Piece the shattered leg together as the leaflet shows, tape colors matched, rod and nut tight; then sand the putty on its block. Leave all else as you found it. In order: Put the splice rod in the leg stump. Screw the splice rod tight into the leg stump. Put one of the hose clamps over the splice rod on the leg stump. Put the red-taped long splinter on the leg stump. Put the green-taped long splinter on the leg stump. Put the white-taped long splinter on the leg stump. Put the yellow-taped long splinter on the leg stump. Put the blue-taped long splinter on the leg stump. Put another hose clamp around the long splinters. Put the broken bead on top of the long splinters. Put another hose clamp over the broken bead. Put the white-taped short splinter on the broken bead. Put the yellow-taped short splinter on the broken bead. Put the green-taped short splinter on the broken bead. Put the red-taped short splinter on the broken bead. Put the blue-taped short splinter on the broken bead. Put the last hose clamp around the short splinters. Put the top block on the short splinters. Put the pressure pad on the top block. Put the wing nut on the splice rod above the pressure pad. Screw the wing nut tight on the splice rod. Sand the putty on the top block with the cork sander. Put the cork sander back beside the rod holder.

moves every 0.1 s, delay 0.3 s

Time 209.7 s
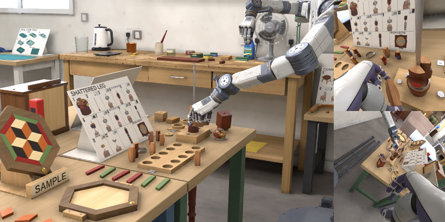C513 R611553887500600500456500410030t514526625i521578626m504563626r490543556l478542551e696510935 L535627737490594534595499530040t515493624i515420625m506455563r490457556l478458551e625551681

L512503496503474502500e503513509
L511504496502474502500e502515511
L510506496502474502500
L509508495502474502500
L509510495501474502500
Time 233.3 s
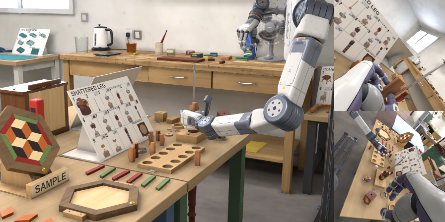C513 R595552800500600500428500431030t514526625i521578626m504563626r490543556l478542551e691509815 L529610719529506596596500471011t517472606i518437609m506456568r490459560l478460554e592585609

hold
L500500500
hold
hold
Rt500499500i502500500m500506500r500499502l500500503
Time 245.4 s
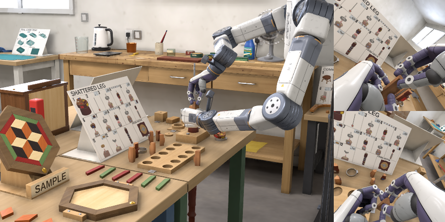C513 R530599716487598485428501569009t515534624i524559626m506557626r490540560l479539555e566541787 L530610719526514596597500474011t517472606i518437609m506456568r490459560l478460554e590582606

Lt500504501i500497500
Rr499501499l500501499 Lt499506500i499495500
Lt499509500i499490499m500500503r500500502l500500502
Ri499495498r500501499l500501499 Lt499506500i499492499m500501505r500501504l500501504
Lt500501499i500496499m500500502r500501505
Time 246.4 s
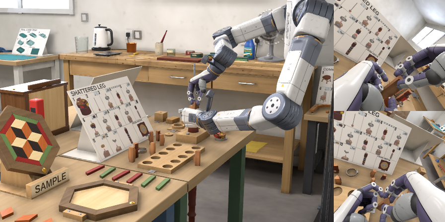C513 R530599716487598485428501569009t515534624i524558625m506556625r490542557l478542551e566541787 L530610719526514596597500474023t517480606i517427608m506456572r490460565l479461559e590582606

hold
Rt500506498i499498499m501497499r499501500 L499500494
Rr499500501l500500501 L497500487m499499501
R500500500i499497499r500500502 L495501482e504498491
L495501481m500500499e504498491
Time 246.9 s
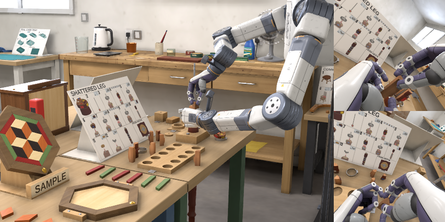C513 R530599716487598485428501569009t516534624i524558625m505556625r490542556l478542551e566541787 L530610719526514596597500474022t516479607i517427608m506457575r490460566l479461559e590582606

L494500479e503496489
L494498479m501500498
Ri499496499 L493496476m500500499
L493493473
L493493474
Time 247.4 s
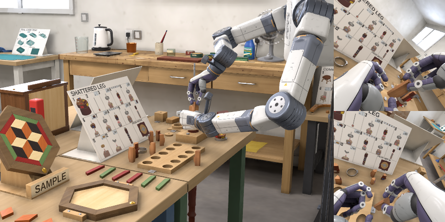C513 R530599716487598485428501569009t516534624i524559625m506557626r490543558l478542552e566542787 L527610710526514596597500474023t516479607i517427608m506456575r490460566l479461559e592581601

Rt500506498 L494494479
Rr500500499 L495495485
Rt500507498l501500500 L497497491
L499499496
Rm500496498 L500500498
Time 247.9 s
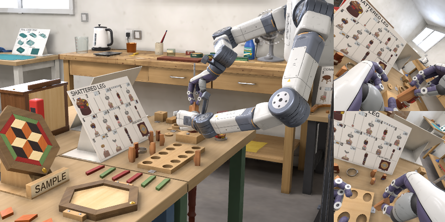C513 R530599716487598485428501569009t516534624i524559625m506557626r490543558l478542552e566542787 L524607697526514596597500474023t516479607i517427608m506456574r490460566l479461559e592576594

Ri499495498l500500499
hold
hold
Rt500508498i499496499r499501499 L498490496498504505500
L496479492496508512500
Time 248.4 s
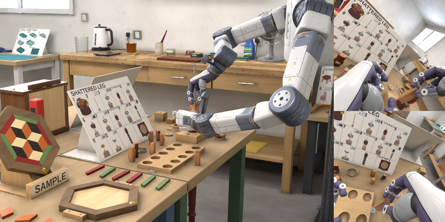C513 R530599716487598485428501569008t516534624i524559625m507556626r490542557l478542552e566542787 L523606695526514596597500474023t516479607i517427608m506456574r490460566l479461559e592575592

L495469486493512518500
L497463483491515521500e483473480
L498459479489516523500
L500459476488517524500
L503461472487517524500
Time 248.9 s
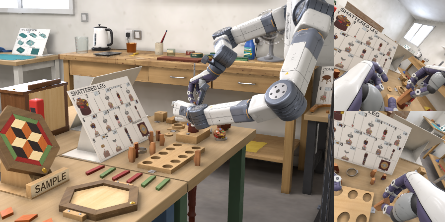C513 R530599716487598485428501569008t516534624i524559625m507557626r489543556l478542551e566542787 L522597691534526590591515462023t516479607i517427608m506456574r490460566l479461559e587570588

L505464468486516523500
L506466464484516523500
L507467461483515522500
L508470460483514520500
L508472458483513519500
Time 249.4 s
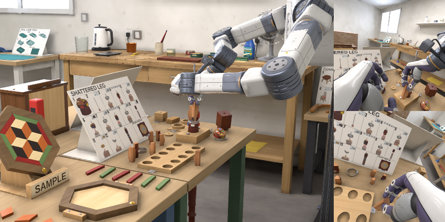C513 R530599716487598485428501569008t516534624i524559625m507557626r489543556l478542551e566542787 L523579676539562569564536432023t516479607i517427608m506456574r490460566l479461559e581551576

L509474457483511517500
L510476457483509516500
L511478457483508514500
L512479457483507513500
L512482462485506511500
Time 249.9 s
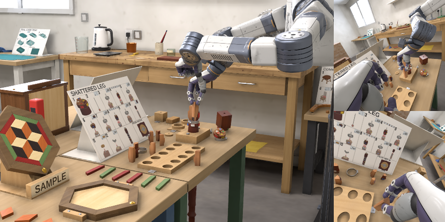C513 R530599716487598485428501569008t516534624i524559625m507557626r489543556l478542551e566542787 L527565653524590537534528410023t516479607i517427608m506456574r490460566l479461559e585531564

L511485466487504509500
L509488472489503507500
L508490477491502505500
L507492481493502504500
L506494485495501503500
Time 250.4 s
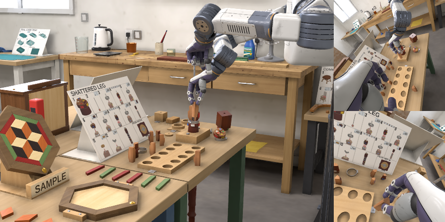C513 R530599716487598485428501569008t516534624i524559625m507557626r489543556l478542551e566542787 L532556632506599510521509403023t516479607i517427608m506456574r490460566l479461559e597516557

L504496491497501502500
hold
hold
hold
hold
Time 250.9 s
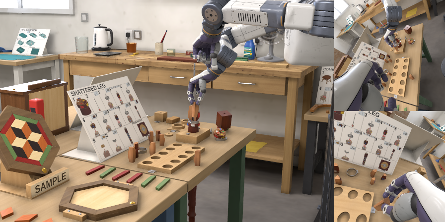C513 R530599716487598485428501569008t516534624i524559625m507557626r489543556l478542551e566542787 L535553624500600500518500402023t516479607i517427608m506456574r490460566l479461559e604510555

R500496500500495500500
R501492500500490500500 L500500500
R504488500500483499500
R508487498499477499500
R513489497499475499500
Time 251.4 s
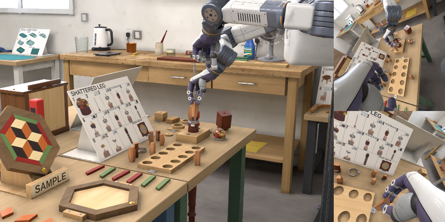C513 R530598716488598484424501566008t516534624i524559625m507557626r489543556l478542551e566541788 L535553624500600500518500402023t516479607i517427608m506456574r490460566l479461559e604510555

R517493496499474499500e509485521
R519495494500473499500e509485520
R520496494500473499500e509486518
R521496494499474499500e510488517
R521497494499474498500e510488517
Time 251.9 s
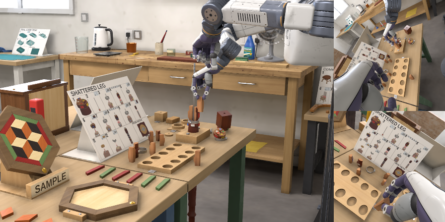C513 R536593714497598480404503529008t516534624i524559625m507557626r489543556l478542551e570534798 L535553624500600500518500402023t516479607i517427608m506456574r490460566l479461559e604510555

R519496494500474498500e508487514
R518497495500473499500e508486513
R515498496500473499500e506483511
R513500498500474499500
R509500500500474499500
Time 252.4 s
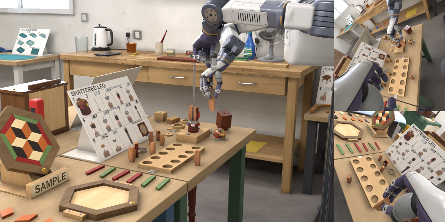C513 R547591711509598482402505482008t516534624i524559625m507557626r489543556l478542551e574528806 L535553624500600500518500402023t516479607i517427608m506456574r490460566l479461559e604510555

R508501502501474498500
R505502504501474498500
R502504505501473499500
R499505506501473499500e492472494
R497505507501474499500
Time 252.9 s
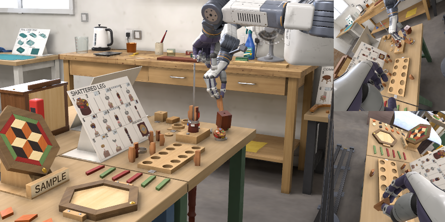C513 R553591711518598489421508439008t516534624i524559625m507557626r489543556l478542551e576519810 L535553624500600500518500402023t516479607i517427608m506456574r490460566l479461559e604510555

R493506510501474500500
R491507512501474500500
R489508513501473500500
R488509513501473499500
R487509514501473499500
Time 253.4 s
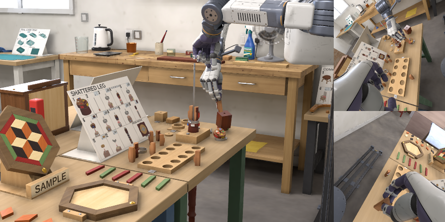C513 R551594716521598501457510410008t516534624i524559625m507557626r489543556l478542551e573506807 L535553624500600500518500402023t516479607i517427608m506456574r490460566l479461559e604509555

R487509514500473500500
R487509514500473500500
R487510514501473500500
R487510514502473500500e488510483
R487510515502474501500e488506483
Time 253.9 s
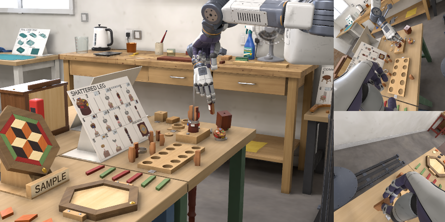C513 R545598723519597512504511401008t516534624i524559625m507557626r489543556l478542551e571515805 L535553624500600500518500402023t516479607i517427608m506456574r490460566l479461559e604509555

R486509515501474501500e488506482
R487509515501473501500e488506481
R487509514501474501500e490505483
R489509514501476501500e491504484
R490508513501479501500
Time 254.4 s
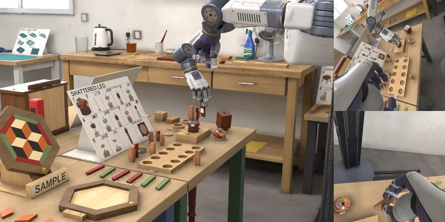C513 R537603731511597521549513414008t516534624i524559625m507557626r489543556l478542551e566520797 L535553624500600500518500402023t516479607i517427608m506456574r490460566l479461559e604509555

R492507511501482501500
R494507511501488500500
R496506511501493500500
R497506513
R498507514
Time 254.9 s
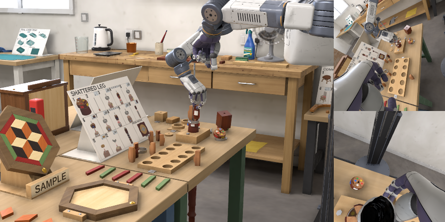C513 R532607738500597524577515438008t516534624i524559625m507557626r489543556l478542551e562523790 L535553624500600500518500402023t516479607i517427608m506456574r490460566l479461559e604509555

R498506512
R499505508
R500502504
hold
R500500500
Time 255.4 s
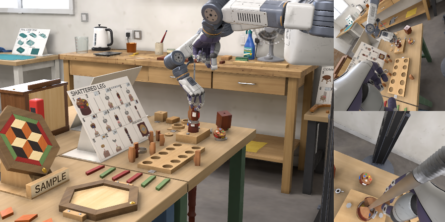C513 R531611744500597525580515442008t516534624i524559625m507557626r489543556l478542551e563524791 L535553624500600500518500402023t516479607i517427608m506456574r490460566l479461559e604509555

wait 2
R498500502500500501500
R497499504500501501500
R498499504
R499500504
R500500503
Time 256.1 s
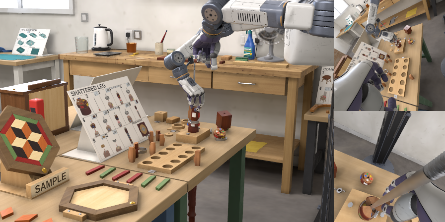C513 R530611745499597525580516442008t516534624i524559625m507557626r489543556l478542551e563525791 L535553624500600500518500402023t516479607i517427608m506456574r490460566l479461559e604509555

R500500502
R501501501
R501502501
R501503500
R500503500
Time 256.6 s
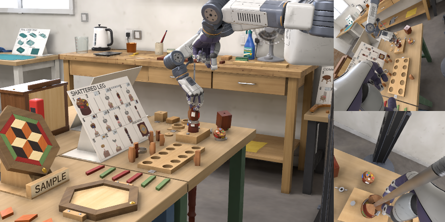C513 R530611747499597525579516441008t516534624i524559625m507557626r489543556l478542551e564525792 L535553624500600500518500402023t516479607i517427608m506456574r490460566l479461559e604509555

R500503499
R499503499
R500503499
R500502500
R500502500
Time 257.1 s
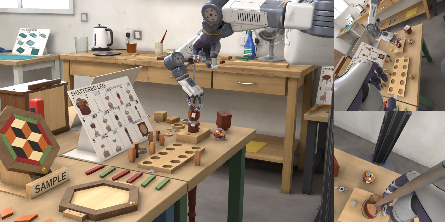C513 R530612747499597525579516441008t516534624i524559625m507557626r489543556l478542551e564525792 L535553624500600500518500402023t516479607i517427608m506456574r490460566l479461559e604509555

Rt501507498i499495498
R500501500
R500501500
hold
hold
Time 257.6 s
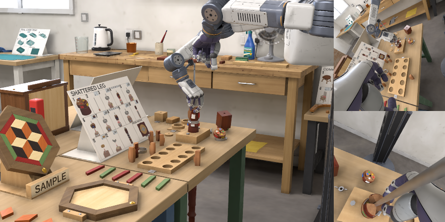C513 R530613747499597525579516441008t516534624i524559625m507557626r489543556l478542551e564526792 L535553624500600500518500402023t516479607i517427608m506456574r490460566l479461559e604509555

Rt499497500i500502500m500502500
Rt500497500
hold
Rt500497499i499502500m501502500
Rt500498500
Rt499499500i500502500m500501500
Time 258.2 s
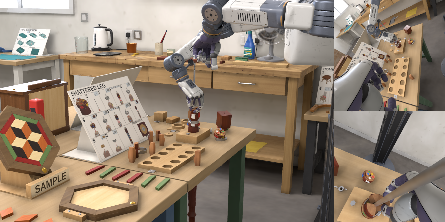C513 R530614747499597525579516441013t516532624i524560625m507558625r489543556l478542551e564526792 L535553624500600500518500402023t516479607i517427608m506456574r490460566l479461559e604509555

Ri499502500
Ri499502500m499500500
Ri499502500
Ri499502500m499500500
Ri499502500
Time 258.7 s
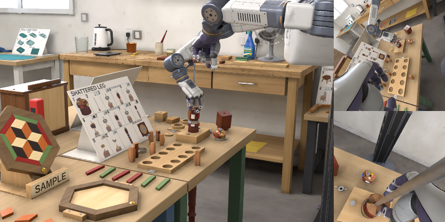C513 R530614747499597525579516441017t515530624i523563625m507560625r489543556l478542551e564526792 L535553624500600500518500402023t516479607i517427608m506456574r490460566l479461559e604509555

Ri499503500m499500500
Ri499503500
Ri500505501m499500500
Ri500506501m499500500
Ri500505500
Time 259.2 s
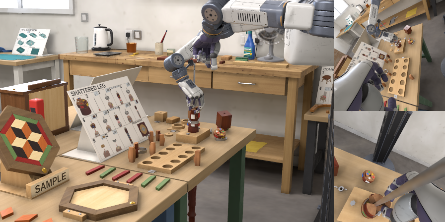C513 R530614747499597525579516441018t515530624i521566625m506560626r489543556l478542551e564526792 L535553624500600500518500402023t516479607i517427608m506456574r490460566l479461559e604509555

Ri500504500m499500500
Ri500505500
hold
hold
hold
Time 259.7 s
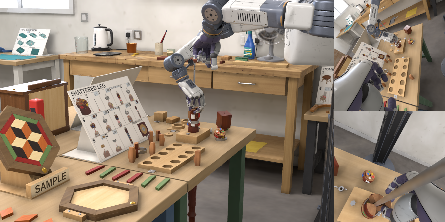C513 R530614747499597525579516441022t515530624i521573625m504560626r489543556l478542551e564526792 L535553624500600500518500402023t516479607i517427608m506456574r490460566l479461559e604509555

R500500502498500500500e500498502
R499500503495500499500e502499504
R499500504494500498500
R499500505495500498500
R499501504495500498500
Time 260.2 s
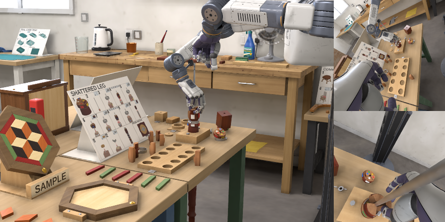C513 R530614747499597523579515441024t515530624i521577626m504560626r489543556l478542551e564526792 L535553624500600500518500402023t516479607i517427608m506456574r490460566l479461559e604510555

R498500504494500498500
R499500503495500498500
R499500503496500499500
hold
hold
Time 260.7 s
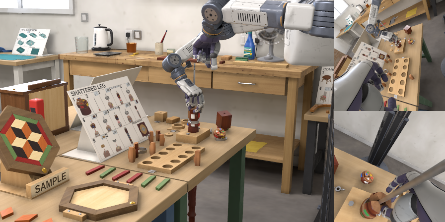C513 R529614749503599513579506439024t515530624i521577626m504560625r489543556l478542551e565528794 L535553624500600500518500402023t516479607i517427608m506456574r490460566l479461559e604510555

R500500500
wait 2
Rt499493501m500504500
hold
Rt499494500
Rm500504500
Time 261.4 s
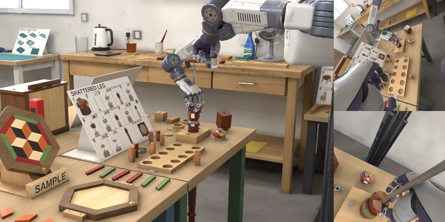C513 R529614749503599510579504439024t515530624i521577626m504560625r489543556l478542551e566529795 L535553624500600500518500402023t516479607i517427608m506456574r490460566l479461559e604510555

Rm500503500
hold
hold
hold
hold
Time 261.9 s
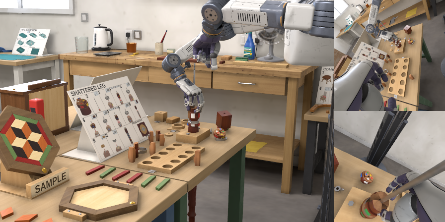C513 R529614749503599510579504439034t514523624i521577626m504566625r489543556l478542551e566529795 L535553624500600500518500402023t516479607i517427608m506456574r490460566l479461559e604510555

R500496500
R500492499
R500489499
R500489499
R499490499
R499492499
R500496499
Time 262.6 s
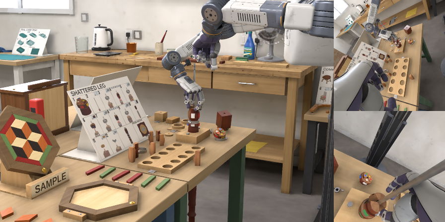C513 R529611749503599510579504439034t514523624i521577626m504566626r489543556l478542551e566527795 L535553624500600500518500402023t516479607i517427608m506456574r490460566l479461559e604510555

hold
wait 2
R499497496
R498495491
R498495490
R499496492
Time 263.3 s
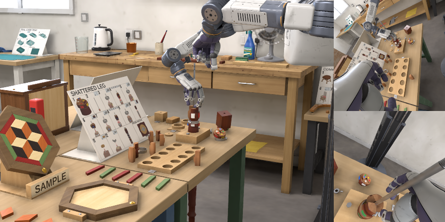C513 R529608749503599510579504439034t514523624i521577626m504566626r489543556l478542551e566526796 L535553624500600500518500402023t516479607i517427608m506456574r490460566l479461559e604510555

hold
hold
hold
Rt501500500i501500500m501505500r500500503l500499501
Ri502500500m502505500r500498506l501498505
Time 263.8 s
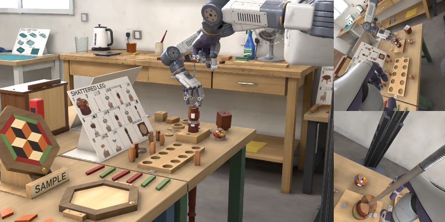C513 R528606745503599510579504439034t514523624i521577626m504566626r489543556l478542551e565525794 L535553624500600500518500402023t516479607i517427608m506456574r490460566l479461559e604510555

Rt501488500i502512500m502513500r500499504l500499504
Rt501476500i501524500m501525500r500498505
Rt501472500i501523499m500527501l500500502
Rt501480499m500520500r501498504l501500503
Rt500490499i500506499m500514499r500500502l501500502
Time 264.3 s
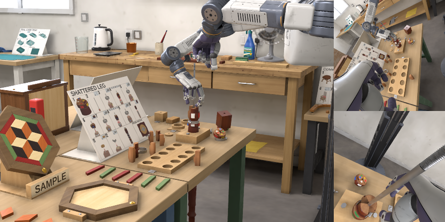C513 R528606745503599510579504439049t515516624i523585626m506577626r490542561l478540555e565525794 L535553624500600500518500402023t516479607i517427608m506456574r490460566l479461559e604510555

Rt500493499r500500502l501500502
Ri500502499
hold
R495501499502502501500t500514502i500489501m501488500l500499501e496496495
R487502497505507502500t500516502i500490500
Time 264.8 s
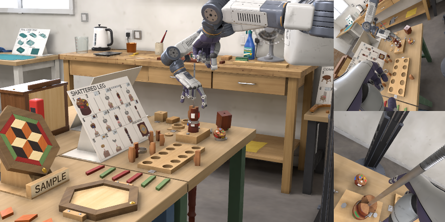C513 R528606745503599510579504439096t515489623i523604625m506606626r490540566l479540558e565525794 L535553624500600500518500402023t516479607i517427608m506456574r490460566l479461559e604510555

R477502494508513504500i500491499m500489500
R468503491512519506500t500506500i501492499m500488500
R463503489513523508500i501489500m500488500
R461502487514526508500t499502498i500488500m500488500
R462502486512528508500t500508499i500488500m500488500e487495471
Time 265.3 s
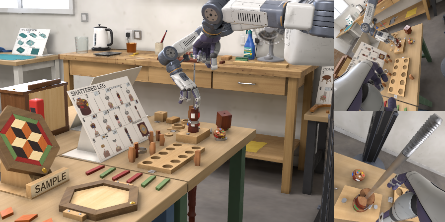C513 R522607744501598518571512430073t515504627i523591625m506593625r490540566l478539560e563524791 L535553624500600500518500402023t516479607i517427608m506456574r490460566l479461559e604510555

R463501485511529508500t500511500i500488500m500488500
R466501485510530508500t500511500i500495500m500494500
R470502484509530508500t500511500i500495500m500494500
R476505484508530508500t500506500i500499500m500499500
R480507484507530508500i500495499m500496499r500500499
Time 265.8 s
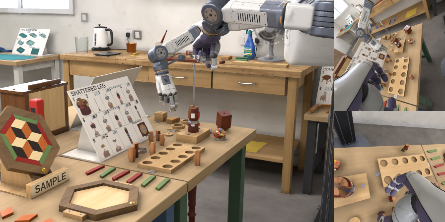C513 R502607738504592539527537411045t515513624i524572626m506573626r490540566l478539560e556523776 L535553624500600500518500402023t516479607i517427608m506456574r490460566l479461559e604510555

R484508483505529508500t500503500i500499500m500499500e495498481
R489509483504528507500i500498500m500498500
R492509482503527508500t501510498i499496499m500495499r500500498l501500498
R493510480502525508500t500503500i500499500m500499500r500500501l501500500e500504491
R493509479500525509500i500502500m500502500r500500501
